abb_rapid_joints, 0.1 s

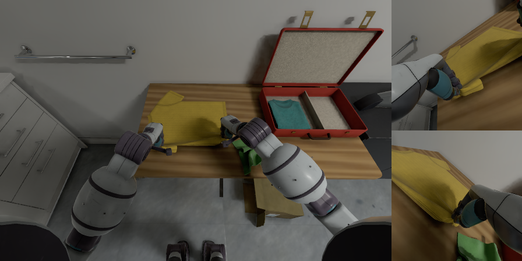R joints 14 35 -30 121 15 -67 28, 541 -143 44, 8 2 -100, 96 26 8, 0, tips 18 54 152, 30 59 154, 5 65 154. L joints 1 23 -18 133 0 -80 28, 477 163 77, 8 0 -100, -100 0 -8, 0, tips 16 -47 153, 30 -58 153, 6 -64 155. Torso joints 559. Base. Head 0 56. Camera 111 0 727, 56 0 -83, 0 -100 0
T_ROB_R: MoveAbsJ [14.2,35.1,-29.6,121.3,15.2,-67.2,28.1], vmax, fine, tool0;
T_ROB_R: g_MoveTo 0.0;
T_ROB_R: Set_thumb [18.3,53.9,152.4];
T_ROB_R: Set_index [30.3,59.4,153.9];
T_ROB_R: Set_middle [5.3,65.2,154.2];
T_ROB_L: MoveAbsJ [1.2,22.6,-17.5,132.6,0.5,-79.5,28.3], vmax, fine, tool0;
T_ROB_L: g_MoveTo 0.0;
T_ROB_L: Set_thumb [15.9,-46.9,152.7];
T_ROB_L: Set_index [29.7,-57.6,153.2];
T_ROB_L: Set_middle [6.1,-63.6,154.9];
Set_torso [559.4];
Set_base [0.0,0.0,0.0];
Set_head [0.1,56.1];

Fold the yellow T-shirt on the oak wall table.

T_ROB_R: MoveAbsJ [14.6,35.0,-29.6,121.2,15.5,-67.8,28.1], vmax, fine, tool0;
T_ROB_R: Set_thumb [26.0,86.9,136.4];
T_ROB_R: Set_index [28.2,37.6,143.0];
T_ROB_R: Set_middle [6.7,53.6,148.1];
T_ROB_L: MoveAbsJ [1.7,22.5,-17.5,132.3,0.8,-80.0,28.2], vmax, fine, tool0;
T_ROB_L: Set_thumb [25.8,-81.3,137.7];
T_ROB_L: Set_index [28.2,-37.2,142.7];
T_ROB_L: Set_middle [7.0,-49.5,147.8];
Set_base [0.0,-0.2,0.0];
